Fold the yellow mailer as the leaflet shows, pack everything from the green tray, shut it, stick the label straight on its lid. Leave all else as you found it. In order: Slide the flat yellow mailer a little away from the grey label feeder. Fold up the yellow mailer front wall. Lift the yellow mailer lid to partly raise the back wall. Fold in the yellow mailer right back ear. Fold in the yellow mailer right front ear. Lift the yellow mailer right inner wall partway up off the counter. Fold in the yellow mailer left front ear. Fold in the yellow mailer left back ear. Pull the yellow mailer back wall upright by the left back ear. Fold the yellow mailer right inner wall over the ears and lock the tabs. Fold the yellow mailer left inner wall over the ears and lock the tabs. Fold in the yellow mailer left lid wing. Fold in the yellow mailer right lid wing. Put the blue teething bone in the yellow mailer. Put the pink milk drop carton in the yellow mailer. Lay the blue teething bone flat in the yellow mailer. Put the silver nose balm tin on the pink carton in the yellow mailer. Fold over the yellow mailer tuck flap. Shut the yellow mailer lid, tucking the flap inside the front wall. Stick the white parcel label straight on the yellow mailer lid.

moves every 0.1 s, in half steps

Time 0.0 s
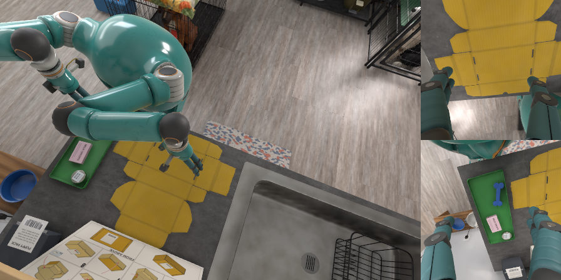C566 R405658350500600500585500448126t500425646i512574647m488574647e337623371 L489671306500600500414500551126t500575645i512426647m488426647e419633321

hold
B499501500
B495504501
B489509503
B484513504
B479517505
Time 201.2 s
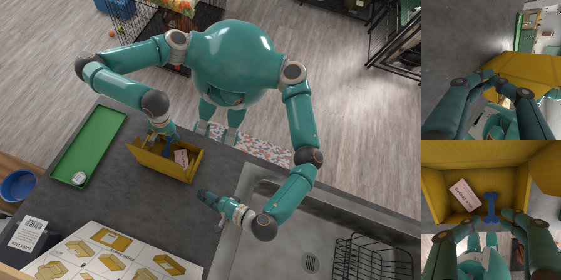C566 R474680328500600500407500537035t500473645i512526647m488525647e417641371 L509685279429553546455415529000t500505644i512497646m488497646e599668307

hold
R498502500
R499510498
R499520498
R499532496
R500540494502500499500
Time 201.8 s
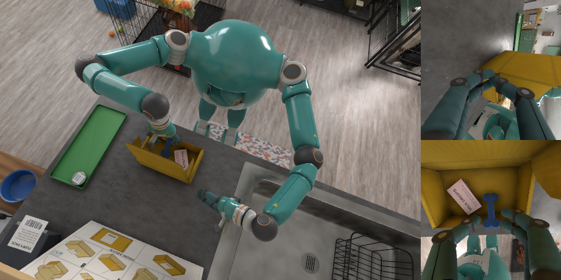C566 R474684327500600500407500537036t500473645i512526647m488525647e416643371 L509685279429553546455415529000t500505644i512497646m488497646e599668307

R499542496
R500540498504500499500
R502536500505500497500
R501530502505500497500
R501522504505500497500
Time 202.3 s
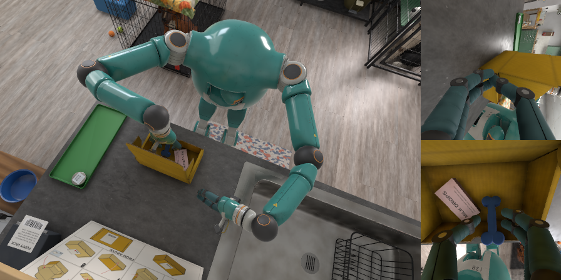C566 R474694327502600504407500537036t500473645i512526647m488525647e416648370 L509685279429553546455415529000t500505644i512497646m488497646e599668307

R503516503504500499500
R501508502
hold
hold
hold
Rt500505500i500495500m500495500
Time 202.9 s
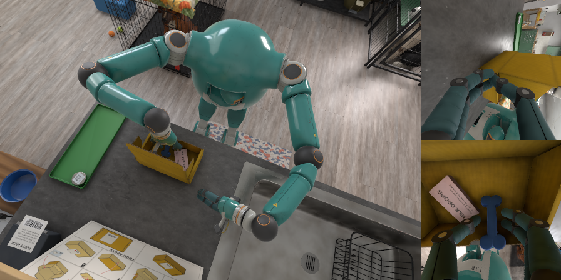C566 R475696328503600506407500537036t500473645i512526647m488525647e416649370 L509685279429553546455415529000t500505644i512497646m488497646e599668307

hold
Rt500505500i500495500m500495500
Rt500505500i500495500m500495500
Rt500505500i500495500m500495500
Rt500505500i500495500m500495500
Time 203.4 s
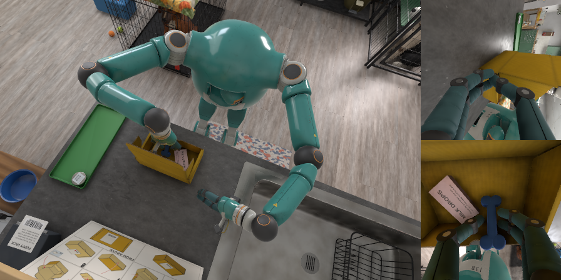C566 R475696328502600506407500537021t500481645i512519647m488518647e416649370 L509685279429553546455415529000t500505644i512497646m488497646e599668307

Rt500505500i500495500m500495500
Rt500505500i500495500m500495500
Rt500505500i500495500m500495500
Rt500501500i500499500m500499500
Rt500504498i500497498m500497498
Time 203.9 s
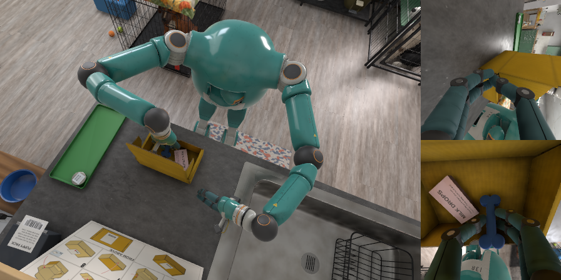C566 R475696328502600506407500537013t500485646i512515647m488514647e416649370 L509685279429553546455415529000t500505644i512497646m488497646e599668307

Rt500507497i500494498m500495498
Rt500508496i500494497m500494497
Rt500508497i500494498m500494498
hold
Ri500494498
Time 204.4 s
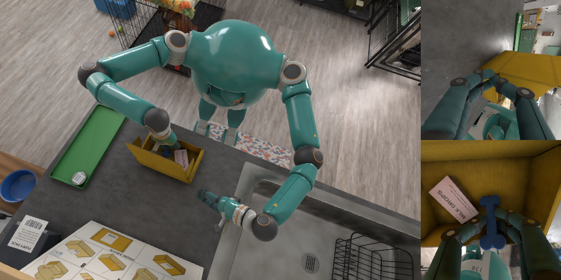C566 R475696327502600506407500537010t500486645i512514646m488513646e416649370 L509685279429553546455415529000t500505644i512497646m488497646e599668307

hold
hold
R499498498498500501500
R497494495493500502500
R496494491484500506500
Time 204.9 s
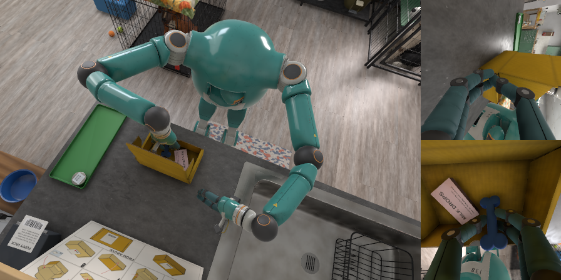C566 R474695327501600502407500537009t500487645i512514646m488511646e416649370 L509685279429553546455415529000t500505644i512497646m488497646e599668307

R495500486475500510500e493486513
R494504484468500512500
R494506484466500512500i500493498m500499500
R493510486466500512500
R493516488468500512500
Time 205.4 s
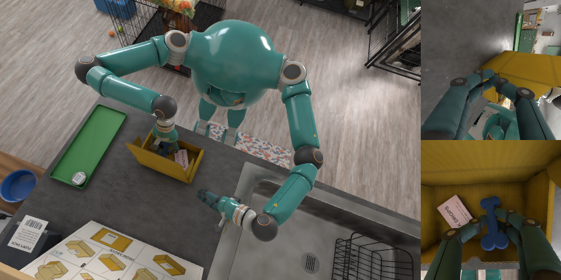C566 R472697322489596473407500537008t500487645i512515647m488511646e414647374 L509685279429553546455415529000t500505644i512497646m488497646e599668307

R494518490470500511500
R496514493477500509500
R497508495486500505500
R499504498493500502500
hold
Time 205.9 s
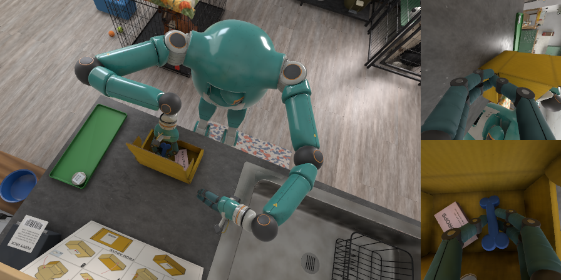C566 R471699320484590459407500537008t500487645i512515647m488511646e412649375 L509685279429553546455415529000t500505644i512497646m488497646e599668307

hold
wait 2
R500504500
R498506501500500502500
R498510501498500501500
R496512501496500501500
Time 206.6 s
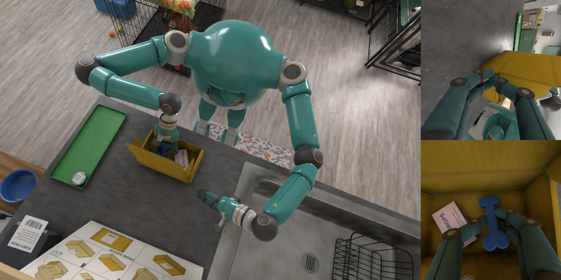C566 R471700320483589458407500537009t500488645i512514647m488512646e412650375 L509685279429553546455415529000t500505644i512497646m488497646e599668307

R495510503t500505498i500492497m500497498
R496508501
hold
R498508501500502500500
hold
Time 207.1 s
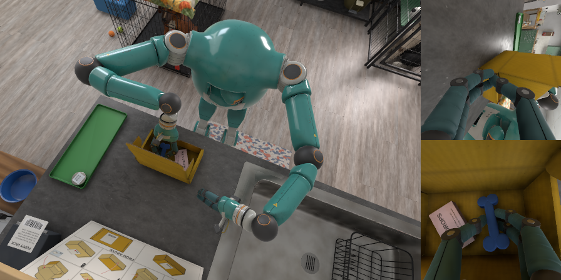C566 R470701320483588456407501537008t500487645i512513646m488511645e412650376 L509685279429553546455415529000t500505644i512497646m488497646e599668307

hold
R500506500502500500500t500505499i500495499m500499501
R500504500t500502499i500498499m500499500
Rt500499500i500501500m500501500
R498502500t500498500i500502500m500502500
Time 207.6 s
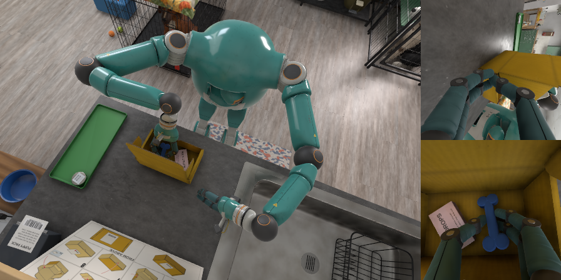C566 R470701320483588456407500537010t500485645i512514646m488510645e412650376 L509685279429553546455415529000t500505644i512497646m488497646e599668307

Rt500497500i500503500m500504500
R500496502t500496500i500504500m500506501
R501484504504500499500t500495500i500505500m500509501
R507472504509500498500t500496500m500508501
R525466500518500503500t500497500m500505501
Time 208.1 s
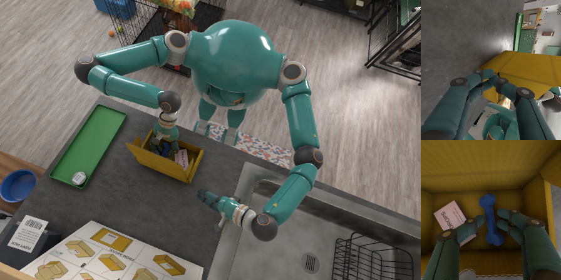C566 R471697321483590461407499537023t500480645i512520646m488519646e412649375 L509685279429553546455415529000t500505644i512497646m488497646e599668307

R544468497525502508500
R558480490529502516500e582470414
R561496487530502520500e591460418
R539510491519502515500e562472450
R514520495507500506500e525484484
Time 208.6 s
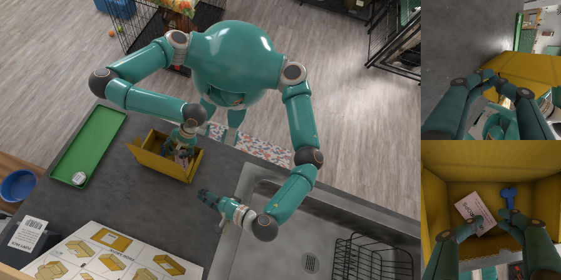C566 R484696319471594482409479536025t500479645i512520646m488520646e430641357 L509685279429553546455415529000t500505644i512497646m488497646e599668307

R500522498e504492499
R499514498e500494502
R500508494e498498501
R498504491
R497504489t500498501
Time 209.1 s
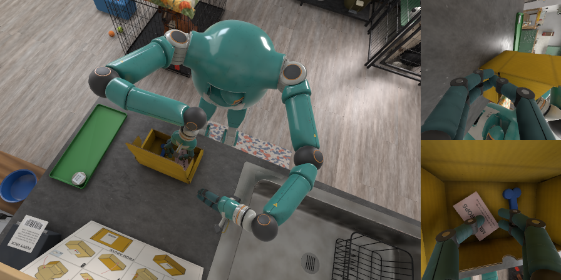C566 R483698318471594482409479536023t500480645i512520646m488520646e431640357 L509685279429553546455415529000t500505644i512497646m488497646e599668307

R497502489
R497492495t500497501
R499476504499500498500
R496456517497500487500
R491444527496500476500t500500501
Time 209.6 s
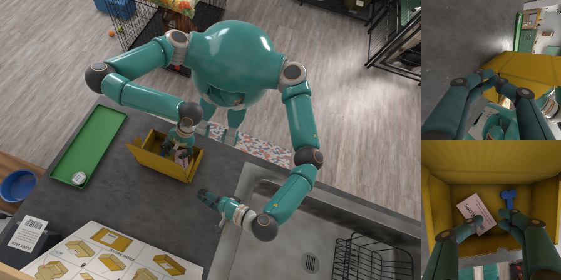C566 R483693319475595481408483536026t500478645i512520646m488520646e429638359 L509685279429553546455415529000t500505644i512497646m488497646e599668307

R487448528494502474500t500501500
R488462522496502476500t500501500
R493482511498500485500
hold
R500500500
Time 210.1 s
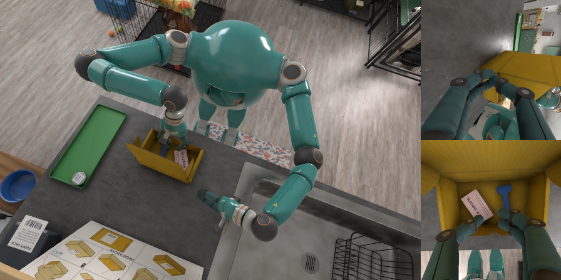C566 R481684323491597477407500537025t500478646i512520646m488520646e420636369 L509685279429553546455415529000t500505644i512497646m488497646e599668307

hold
R501496504t500496500i500505501m500505501
R505480520t500487500i500513501m500513501
R501464537t500479500i500521500m500521500
R461466548t500478500i500522500m500522500
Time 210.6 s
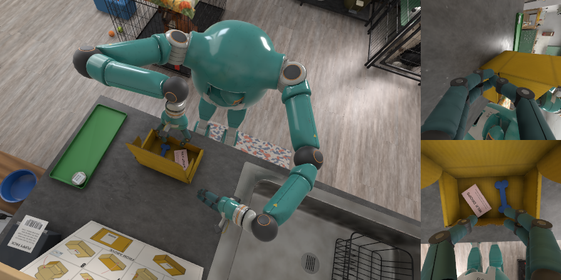C566 R481679329491597477407500537054t500463646i512535647m488535647e419634371 L509685279429553546455415529000t500505644i512497646m488497646e599668307

R414478552e442492597
R390490552e433502623
R384494549e443506634
R385496547
R390498542502504499500
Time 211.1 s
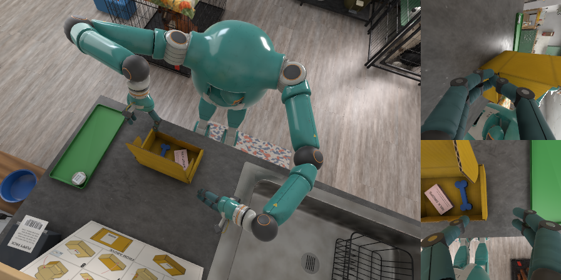C566 R451677342491597477407500537077t500452646i512546647m488546647e405634404 L509685279429553546455415529000t500505644i512497646m488497646e599668307

R407502516508522494500
R424506481514544487500i500501500
R429508447519552484500
R426510425518548486500
R425508415513542489500
